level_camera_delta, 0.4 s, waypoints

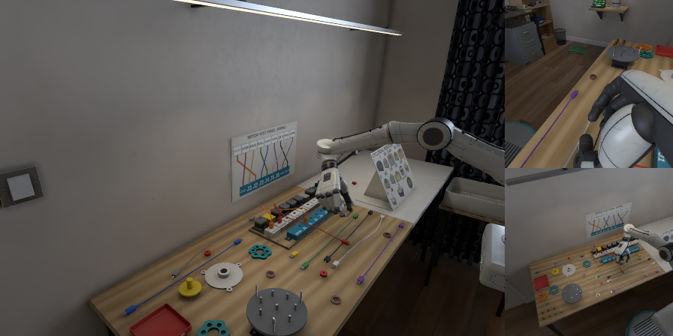R 381 583 1056, 46 83 -30, -55 0 -84, 13, tips 24 42 155, 25 91 157, 9 62 105, -14 57 94, -31 56 84. Base. Camera 717, 0 35 94, 100 -1 0

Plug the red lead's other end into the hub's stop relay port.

R500500500500500500501t500500500i499500500m500500500r500501500l501500500 B531505500
